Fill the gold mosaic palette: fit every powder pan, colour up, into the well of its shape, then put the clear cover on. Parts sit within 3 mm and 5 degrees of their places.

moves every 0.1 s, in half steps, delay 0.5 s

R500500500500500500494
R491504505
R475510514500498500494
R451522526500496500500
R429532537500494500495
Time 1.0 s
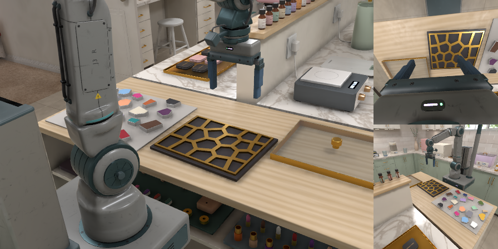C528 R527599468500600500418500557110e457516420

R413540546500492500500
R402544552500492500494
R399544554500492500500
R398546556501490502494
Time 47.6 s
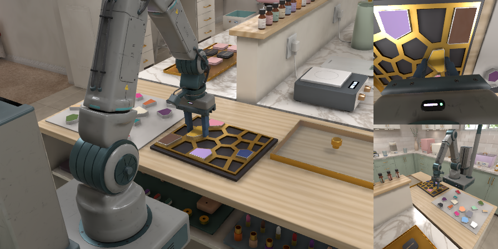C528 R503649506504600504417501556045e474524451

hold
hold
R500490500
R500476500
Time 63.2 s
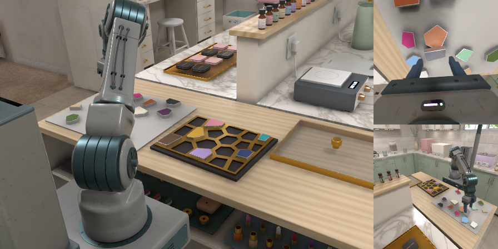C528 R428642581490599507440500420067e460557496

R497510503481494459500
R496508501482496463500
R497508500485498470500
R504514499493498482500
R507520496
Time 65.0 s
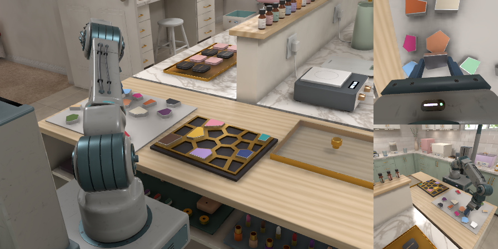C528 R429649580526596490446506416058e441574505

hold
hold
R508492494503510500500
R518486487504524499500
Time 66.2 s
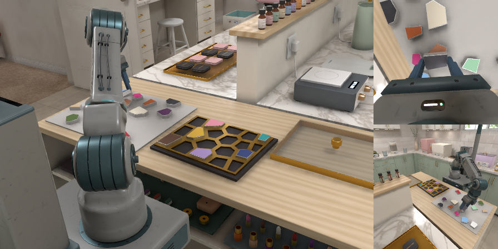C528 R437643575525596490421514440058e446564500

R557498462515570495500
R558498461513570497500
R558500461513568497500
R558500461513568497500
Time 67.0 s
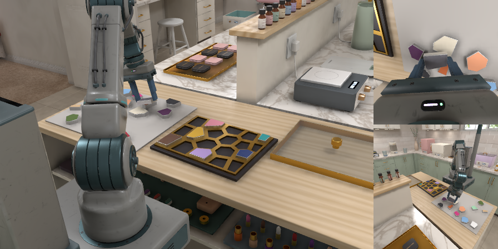C528 R462643557519598490412522542058e454544486

R558500461510568497500
R557500459510570497500
R558498461510570497500
R557500462510568497500
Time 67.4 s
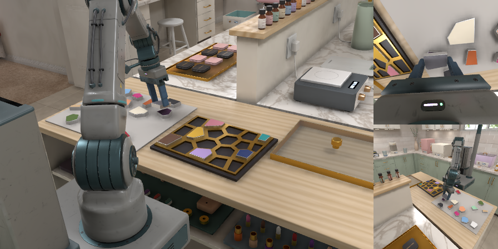C528 R475643548517598491447517583058e456539479

R555502463509566498500
R553504463509562498500
R545506470506552498500
R535508476504542499500
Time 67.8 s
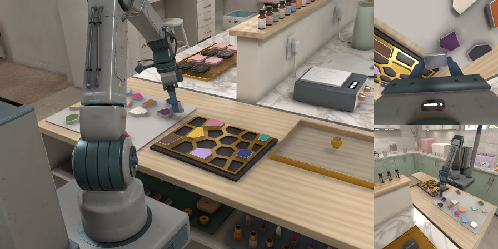C528 R488643539514599491497510599058e458535475

R524508485503528497500
R513506491502516499500
R505504496500508500500
hold
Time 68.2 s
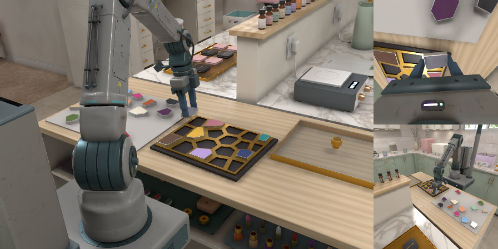C528 R499643531512599491544502590058e460534472

hold
hold
R500506500500500497500
R500514500
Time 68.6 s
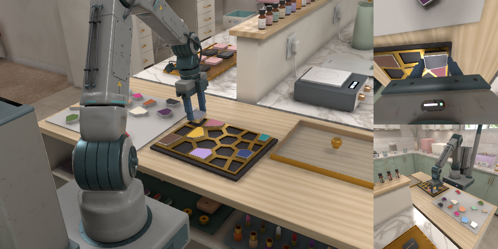C528 R504645528511599491561501579058e461534473

R500514500
R500512500
R500512500
R500512500
hold
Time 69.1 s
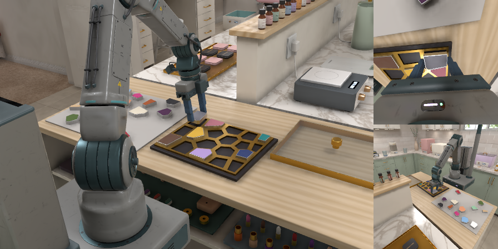C528 R504646528512599491561500579058e460534473

hold
R500500500499500498510
R500500500499500498504
R500498500
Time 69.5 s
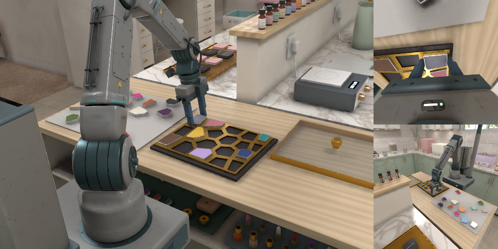C528 R504649528512599491561500579058e460535475

R502486499
R498472501501498502500
R488470513501494502500
R472478529500490503500
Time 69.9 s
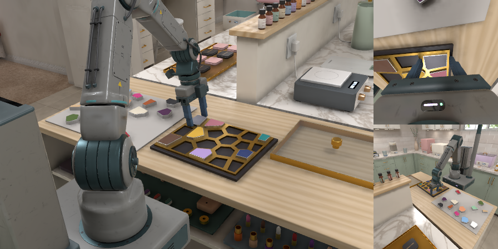C528 R504649528513599490561500579067e460536475

R451486550498482504500
R432490568500474506500e493514519
R421494580501470507500
R416498587502468509500
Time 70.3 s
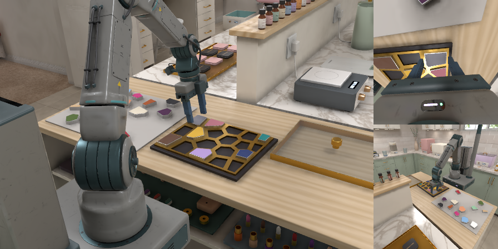C528 R503645528512599491560500580062e460534473

R412500588502466509500
R412500588501466507500
R412500588504466507500
R415500588504468507500
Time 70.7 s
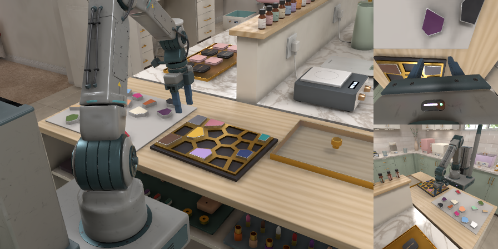C528 R489642543510599493544502590062e458537477

R417504584504468507500
R421510580504470507500
R435514569504474505500
R449516554503480503500
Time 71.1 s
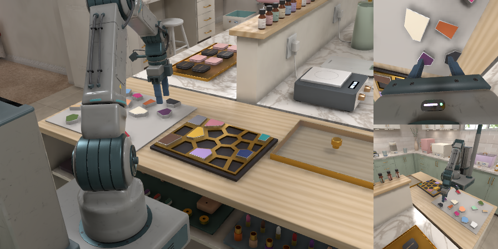C528 R473642561506600495523503597062e455543484

R465514535503486503500
R480512520503492503500
R492506509
hold
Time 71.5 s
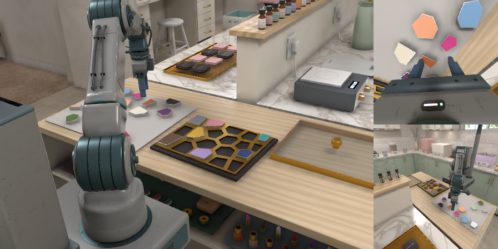C528 R455644579502600498499502600062e451555495

hold
hold
hold
hold
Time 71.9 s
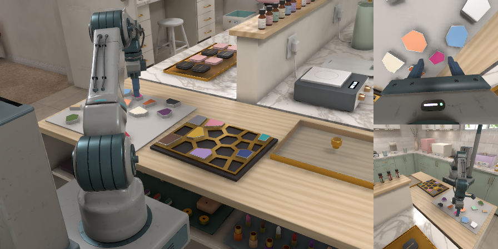C528 R448647586500600499490501599062e449565501

R500508500
R500516500
R497520500
R499516498
R500510500
R501504502500500500460
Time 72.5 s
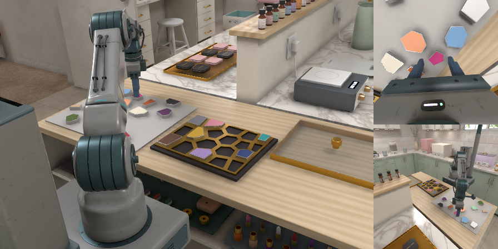C528 R448647586500600500490500599062e449565501

R500502500500500500460
R502500499500500500460
R502500499500500500490
R500498500500500500490
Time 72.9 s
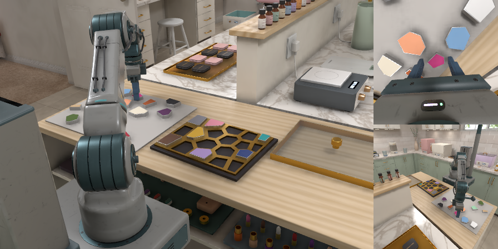C528 R448650586500600499490501599062e449566502

R500484500500500500490
R502470499500498500500
R511466485500492500500
R527470469500484500500
R547478450500472500500
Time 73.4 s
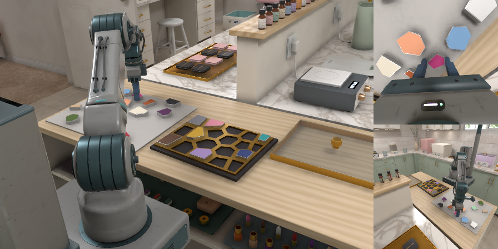C528 R448651586500600499490501599046e449567502

R562486431500460500500
R575492418500454500500
R579496411500450500500
R581498410500448500500
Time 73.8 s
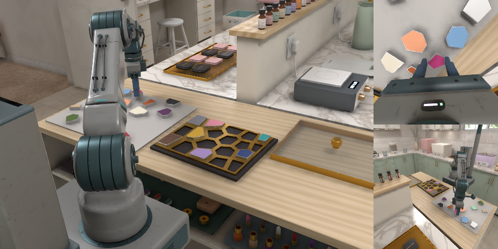C528 R449646585500600499487501599046e449564500

R581498410499448498500
R581498410497450500500
R582500411497450500500
R582500412500448500500
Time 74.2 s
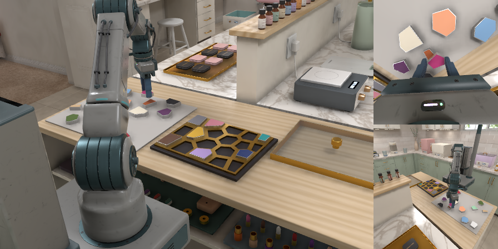C528 R461643571500600500461500592046e457549490

R581500410500448500500
R581498410499448498500
R582500412499448498500
R582500412500450500500
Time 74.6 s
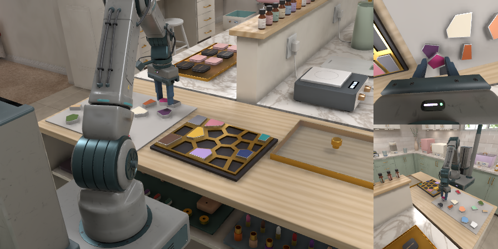C528 R479643551500600500429500570046e467538477

R581500410498450501500
R582500412497448500500
R582500412499448498500
R578502413500450500500
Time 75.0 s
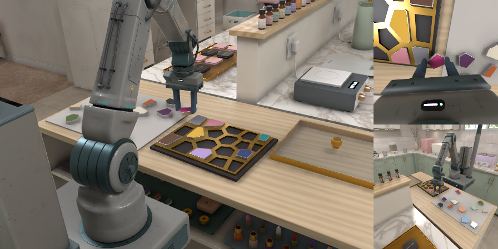C528 R499643528500600500405500532046e478530461

R575504418500454500500
R564506433499460498500
R550508447499468498500
R533508464500480500500
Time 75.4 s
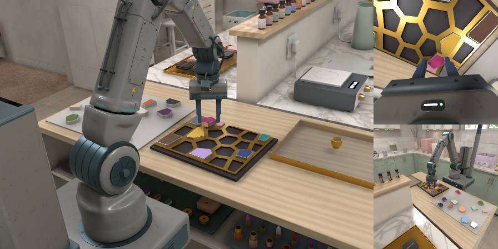C528 R515643511500600499400500499046e483527452

R519506479500488500500
R508502491
R503500497
hold
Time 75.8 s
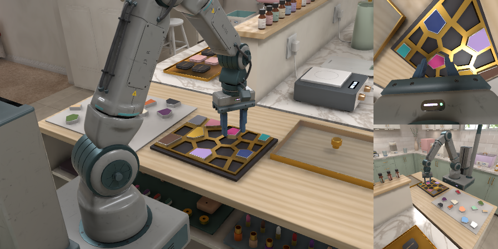C528 R530644493500600499406500465046e488526443

R500500500
hold
hold
R500506500
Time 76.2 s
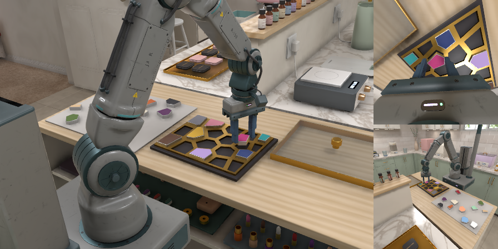C528 R535645488500600499411499455046e491527441

R500514500
R500516500
R500514500
R500512500
R500510500
R500506500
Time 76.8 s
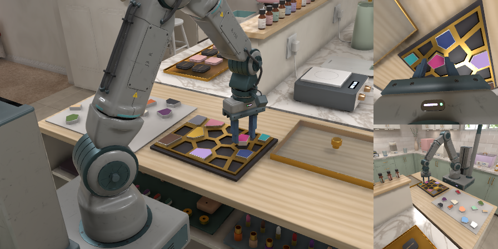C528 R535645488500600499411500455046e491527441

hold
hold
R500500500500502500510
R500500500500502500504
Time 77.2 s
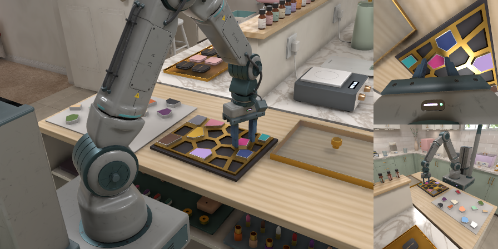C528 R535649488500600499411499455046e493528442

R500492500
R500478500
R492470506
R480472517500502500500
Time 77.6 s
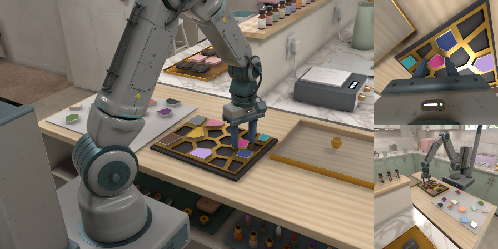C528 R535649488500600499410500456056e493528442

R459480532500508500503
R438488550500512500500
R421494565498514501500
R413498574500516500500
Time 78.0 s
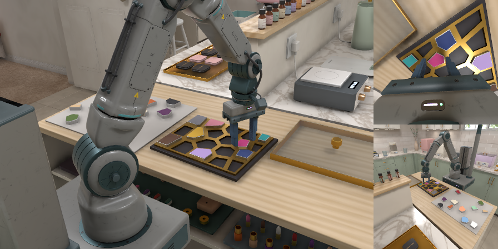C528 R535646488500600499410500456050e492528441

R409498575500516500500
R407498576501516502500
R407500576501516502504
R407502576500516500500
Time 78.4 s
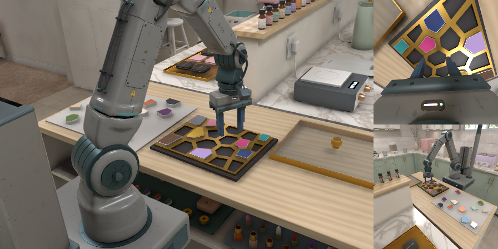C528 R525643497500600499408500462053e486526443

R407500576500518500500
R407500576501518502500
R409500575501516502503
R409500575500516500500
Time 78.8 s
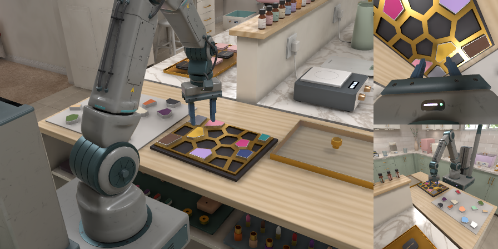C528 R505642514500600499404500474053e480526450

R409498578500516500500
R410498577501516502500
R409500575501518502503
R409500575502518499500
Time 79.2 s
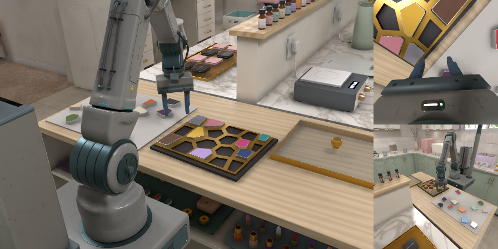C528 R485642531500600499401500486060e475529461

R409502575502516499500
R413506571501514502500
R425512564501514502503
R438516553500512500500
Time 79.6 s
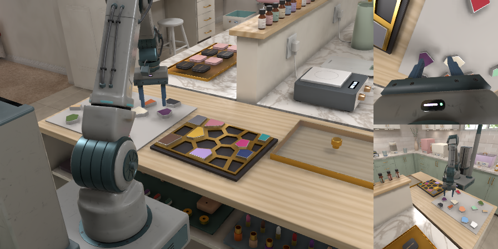C528 R465642548500600499400500499063e468535473

R453516537500508500500
R473514523501504502500
R489510512501502502500
R495504504
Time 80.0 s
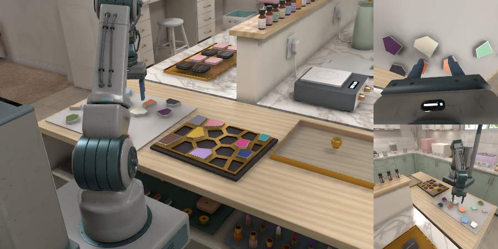C528 R444644566500600499401501513066e456547488

hold
R500498500
hold
hold
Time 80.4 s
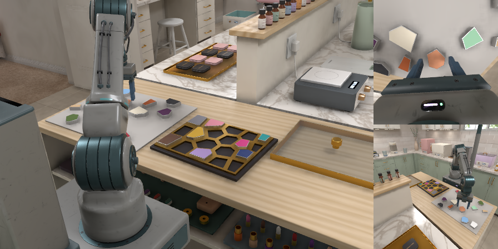C528 R437647571500600499401500517066e453552492

hold
R502508499
R502518499e507506505
R501520502e506510508
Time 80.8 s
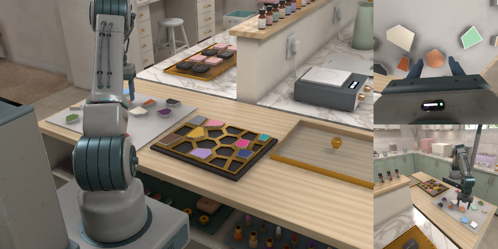C528 R437647572500600499401500517066e452553493

R501516502
R500510500
R500506500500500500460
R500502500500500500460
R500500500500500500460
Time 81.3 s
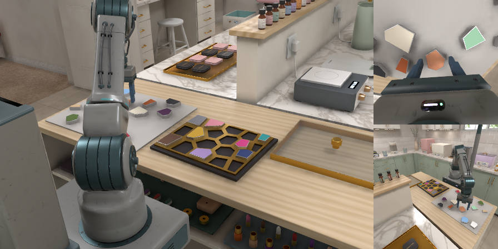C528 R437649572500600499401500517066e453553493

R499500498500500500490
R499498498500500500490
R500484500500500500490
R503470497500502500500
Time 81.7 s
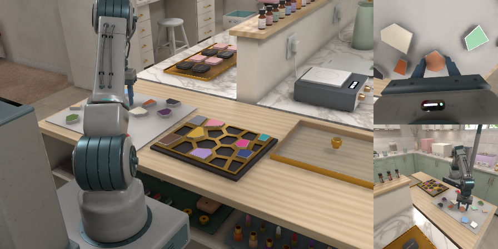C528 R437651572500600499401500517051e453555494

R514464486500508500500
R527468469500518500500
R547476450500530500500
R565486431500542500500
R577492418500550500500
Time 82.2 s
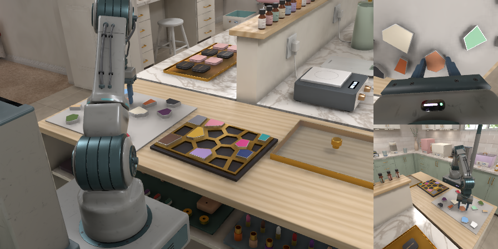C528 R437649572500600499401500517050e453554494

R582496412500554500500
R582498409500554500500
R584500410499554498500
R584500410497556500500
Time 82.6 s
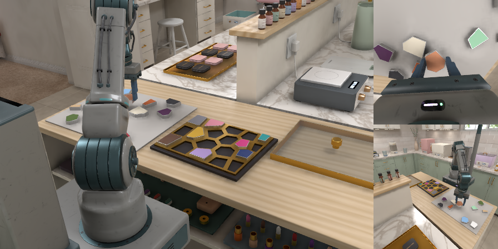C528 R444643564500600499406500534050e455546487

R584500410498556501500
R585498409500554500500
R584500410500554500500
R582500412498554501500
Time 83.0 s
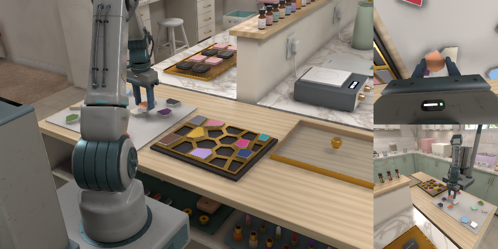C528 R462643544500600500427500569050e460534473

R584500410498554501500
R582502412499554498500
R575504418499550498500
R564506433500542500500
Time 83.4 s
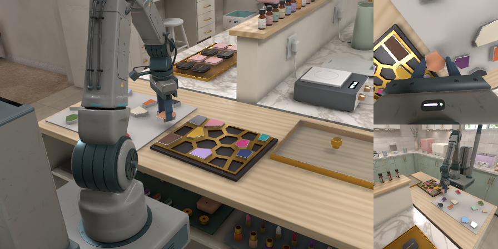C528 R480642524500600501462499593050e463527460

R551508446500532500500
R534508463500522500500
R520506480499514498500
R508504491
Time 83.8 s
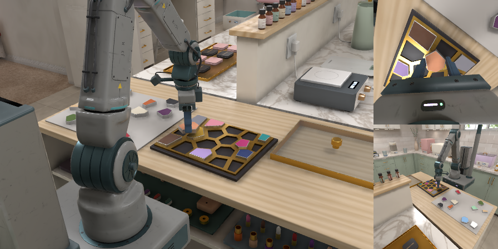C528 R498643504499600501503499600050e466523450

R503500497
hold
hold
hold
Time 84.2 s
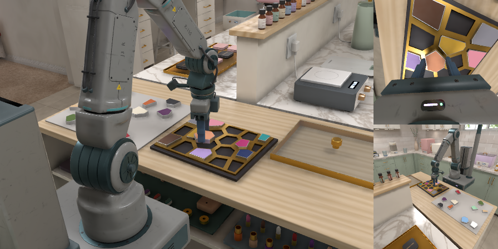C528 R508644494499600501525499597050e468522447

R500508500
R502516499
R502516499
R500512500
R500512500
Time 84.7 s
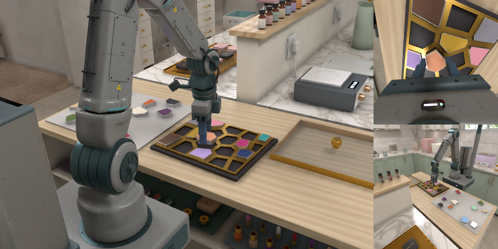C528 R508645493500600500526500597050e469522447

R500510500
R500506500
hold
hold
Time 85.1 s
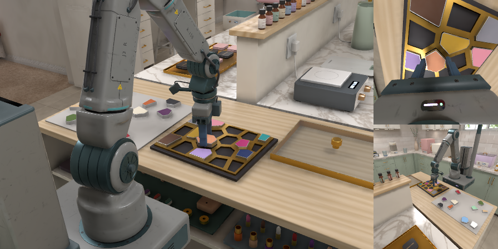C528 R509648493500600500526500597050e470523449

R500500500500502500510
R500500500500502500504
R500500500500500500500
hold
